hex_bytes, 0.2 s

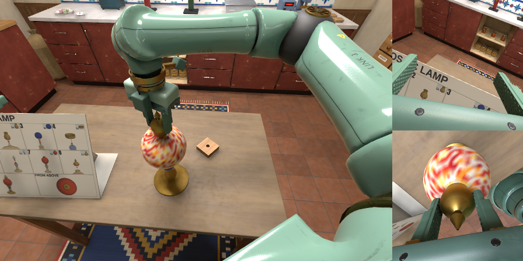R -94 318 315, 0 100 0, 87 0 -49, 45. L -524 260 318, -28 25 93, 96 -1 29, 110. Base. Camera 617, 0 73 68, 100 0 0

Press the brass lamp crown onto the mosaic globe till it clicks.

7FD80D7E6800800800A5B800800800800800800000800800800
